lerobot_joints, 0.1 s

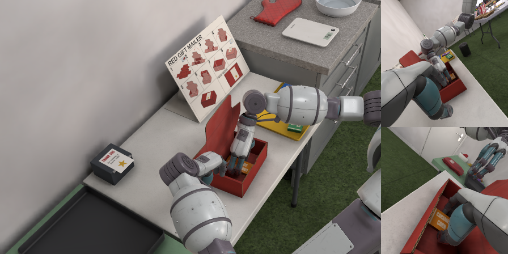R joints 38 22 -35 90 63 -77 -66, 612 -42 24, 8 1 -100, -9 100 0, 50, tips 20 22 153, 29 92 154, 6 92 155. L joints 42 44 -36 100 90 -70 -58, 597 158 145, 1 -17 -98, -6 98 -17, 59, tips 21 -18 153, 30 -98 154, 6 -98 155. Torso joints 540. Base. Camera 22 942 1338, 46 -55 -69, -81 -58 -8
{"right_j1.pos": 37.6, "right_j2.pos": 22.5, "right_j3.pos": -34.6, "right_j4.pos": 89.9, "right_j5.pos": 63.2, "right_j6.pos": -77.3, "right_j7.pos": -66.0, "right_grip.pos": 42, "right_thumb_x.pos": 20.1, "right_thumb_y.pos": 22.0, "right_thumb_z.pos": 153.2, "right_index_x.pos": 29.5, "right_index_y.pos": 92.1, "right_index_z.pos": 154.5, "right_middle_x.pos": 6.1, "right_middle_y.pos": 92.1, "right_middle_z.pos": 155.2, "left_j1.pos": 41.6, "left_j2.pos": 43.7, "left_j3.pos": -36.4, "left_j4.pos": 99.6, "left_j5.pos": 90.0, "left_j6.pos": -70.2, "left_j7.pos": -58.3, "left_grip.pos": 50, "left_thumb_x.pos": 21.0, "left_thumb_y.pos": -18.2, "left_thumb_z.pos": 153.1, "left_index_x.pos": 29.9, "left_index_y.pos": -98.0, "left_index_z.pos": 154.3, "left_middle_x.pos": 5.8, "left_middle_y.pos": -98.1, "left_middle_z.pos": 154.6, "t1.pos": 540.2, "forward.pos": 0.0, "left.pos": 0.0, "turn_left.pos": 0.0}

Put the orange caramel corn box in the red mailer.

{"right_j1.pos": 37.6, "right_j2.pos": 22.4, "right_j3.pos": -34.7, "right_j4.pos": 89.3, "right_j5.pos": 63.1, "right_j6.pos": -76.9, "right_j7.pos": -66.4, "right_grip.pos": 41, "right_thumb_x.pos": 20.1, "right_thumb_y.pos": 21.0, "right_thumb_z.pos": 153.2, "right_index_x.pos": 29.5, "right_index_y.pos": 93.1, "right_index_z.pos": 154.5, "right_middle_x.pos": 6.1, "right_middle_y.pos": 93.1, "right_middle_z.pos": 155.2, "left_j1.pos": 41.7, "left_j2.pos": 43.6, "left_j3.pos": -36.4, "left_j4.pos": 99.4, "left_j5.pos": 90.0, "left_j6.pos": -70.2, "left_j7.pos": -58.4, "left_grip.pos": 50, "left_thumb_x.pos": 21.1, "left_thumb_y.pos": -18.6, "left_thumb_z.pos": 153.1, "left_index_x.pos": 29.9, "left_index_y.pos": -98.2, "left_index_z.pos": 154.3, "left_middle_x.pos": 5.8, "left_middle_y.pos": -98.2, "left_middle_z.pos": 154.5, "t1.pos": 540.2, "forward.pos": -0.1, "left.pos": 0.0, "turn_left.pos": 0.0}
